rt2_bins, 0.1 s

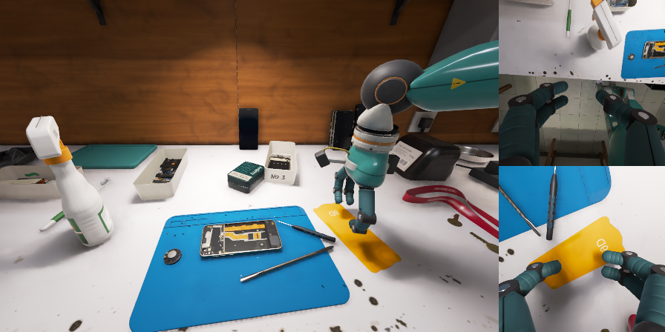R 478 -203 784, 1 0 -100, 98 -19 1, 52, tips 0 -36 133, 12 34 133, -12 34 133. L 368 350 1056, 0 0 -100, 1 -100 0, 39, tips 0 29 145, 12 -28 147, -12 -28 147. Base. Head -1 29. Camera 198 -1 1046, 88 -1 -48, -1 -100 0

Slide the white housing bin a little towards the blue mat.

0 137 138 139 128 128 128 151 128 128 128 128 128 128 128 128 128 128 128 128 128 128 128 176 128 128 128 128 128 128 128 128 128 128 128 128 128 128
